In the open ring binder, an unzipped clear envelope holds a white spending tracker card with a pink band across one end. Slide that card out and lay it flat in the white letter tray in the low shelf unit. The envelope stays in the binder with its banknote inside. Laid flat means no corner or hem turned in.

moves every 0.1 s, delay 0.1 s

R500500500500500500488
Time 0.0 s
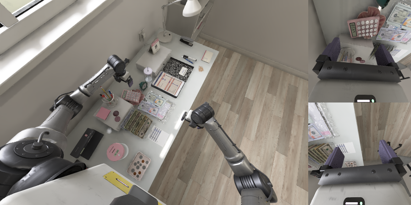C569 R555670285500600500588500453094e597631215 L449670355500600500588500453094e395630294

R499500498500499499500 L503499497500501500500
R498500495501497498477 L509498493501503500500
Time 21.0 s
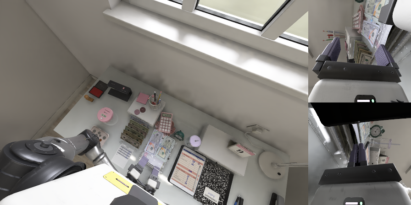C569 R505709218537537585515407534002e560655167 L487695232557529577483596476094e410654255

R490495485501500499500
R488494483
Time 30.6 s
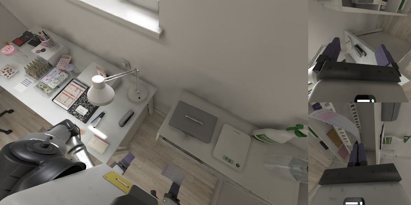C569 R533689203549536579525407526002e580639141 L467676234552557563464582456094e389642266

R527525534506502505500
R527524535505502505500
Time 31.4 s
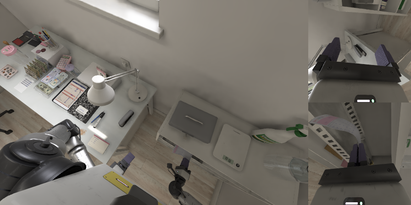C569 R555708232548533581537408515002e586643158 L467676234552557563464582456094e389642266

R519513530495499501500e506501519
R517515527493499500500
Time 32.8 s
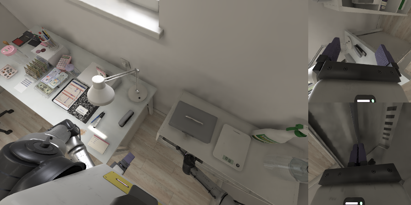C569 R571736248534575557538434564002e591643178 L467676234552557563464582456094e389642266

R501503499
R500501499
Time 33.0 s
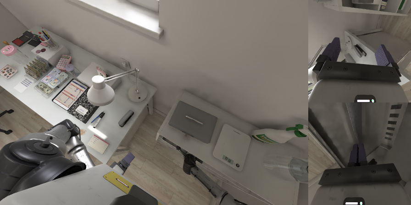C569 R571737248533576556539436566002e592642179 L467676234552557563464582456094e389642266

hold
hold
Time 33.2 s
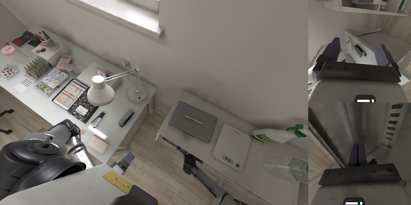C569 R571738248533577555539436566002e592642179 L467676234552557563464582456094e389642266

R501499501500500500511
R501498502
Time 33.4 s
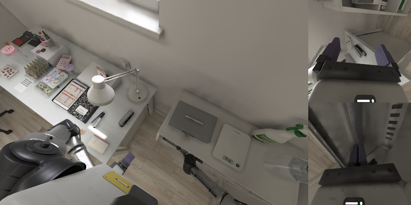C569 R571737248533577555539436566002e592642179 L467676234552557563464582456094e389642266

R502497503
R502497502500500500513
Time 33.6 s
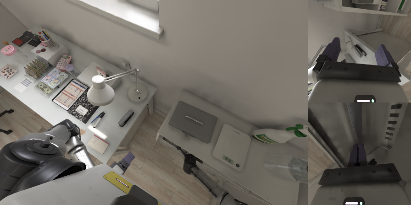C569 R571737248533577555539436566006e592642179 L467676234552557563464582456094e389642266

R500496500
R498495497
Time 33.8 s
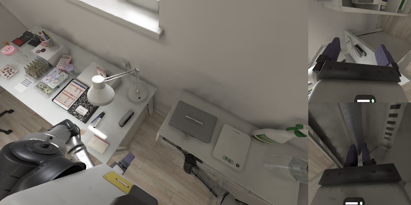C569 R572736248533577555539436566015e592642179 L467676234552557563464582456094e389642266

R496491493501500499500
R495487490502500499504
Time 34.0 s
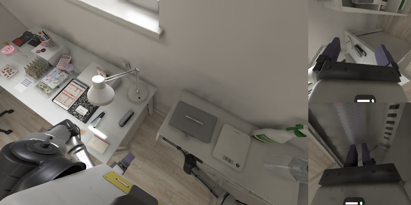C569 R571735248533576556539435566015e593641179 L467676234552557563464582456094e389642266

R492482486504500498500
R490478483505500497505
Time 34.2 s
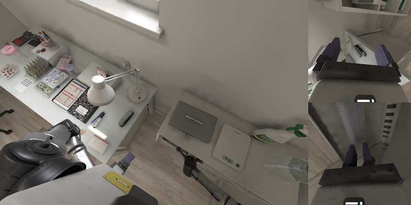C569 R570732245534575557538434565019e594641176 L467676234552557563464582456094e389642266

R488475480506500496500
R487473479506500496512
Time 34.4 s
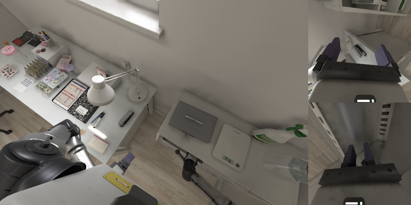C569 R567727241535572560537431562024e595639172 L467676234552557563464582456094e389642266

R485473475507500496500e503494480
R483472471507500496515
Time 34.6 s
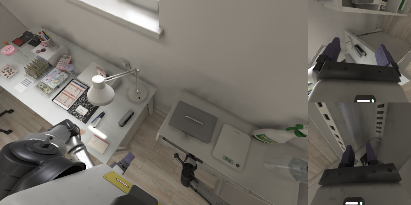C569 R564720236537568563534427559035e595638167 L467676234552557563464582456094e389642266

R480472467507500496500
R479473466506500496500
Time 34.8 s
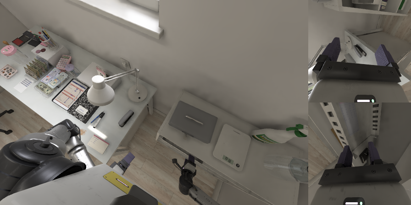C569 R561714230539564566532423555047e596636163 L467676234552557563464582456094e389642266

R482478472505500497500
R488484480504500498500
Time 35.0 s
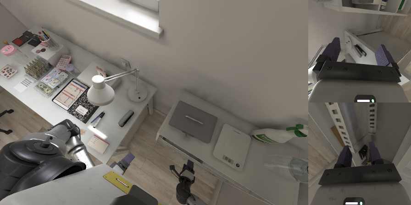C569 R556709223541560569530420552047e596635157 L467676234552557563464582456094e389642266

R494492490
R498498496501500499500
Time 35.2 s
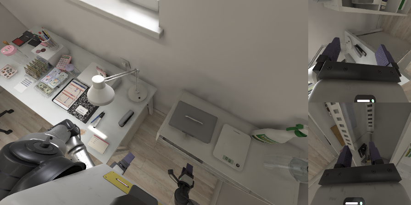C569 R554706219542558570530418550047e595634154 L467676234552557563464582456094e389642266

R499500500
hold
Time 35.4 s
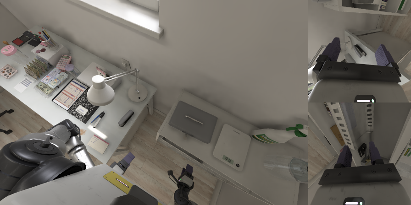C569 R554706219542557570529418549047e595634153 L467676234552557563464582456094e389642266

hold
hold
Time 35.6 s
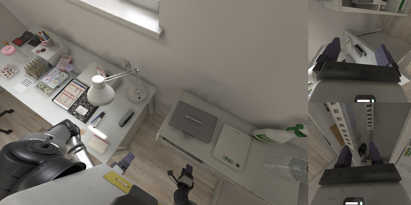C569 R554706219542557570529418549047e595634153 L467676234552557563464582456094e389642266

hold
hold
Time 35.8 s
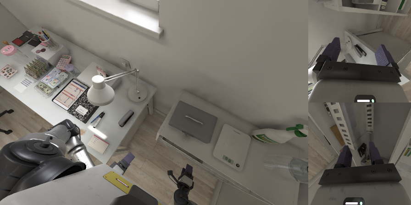C569 R554706219542557570529418549047e595634153 L467676234552557563464582456094e389642266

hold
hold
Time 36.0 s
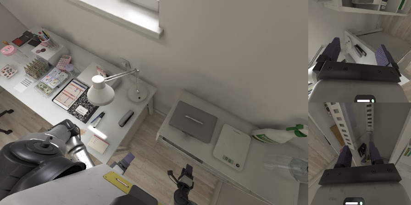C569 R554706219542557570529418549047e595634153 L467676234552557563464582456094e389642266

hold
hold
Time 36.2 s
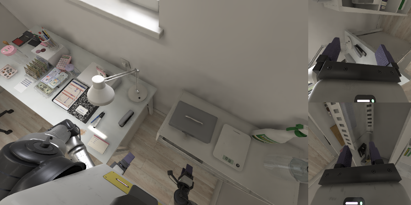C569 R554706219542557570529418549047e595634153 L467676234552557563464582456094e389642266

hold
hold
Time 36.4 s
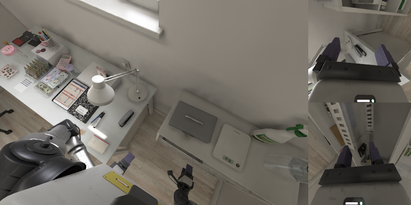C569 R554706219542557570529418549047e595634153 L467676234552557563464582456094e389642266

hold
hold
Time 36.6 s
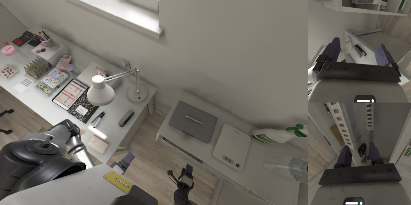C569 R554706219542557570529418549047e595634153 L467676234552557563464582456094e389642266

hold
hold
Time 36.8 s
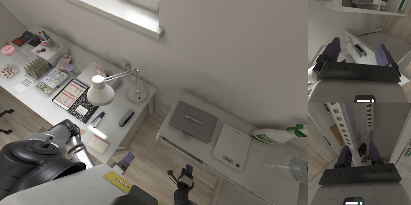C569 R554706219542557570529418549047e595634153 L467676234552557563464582456094e389642266

done
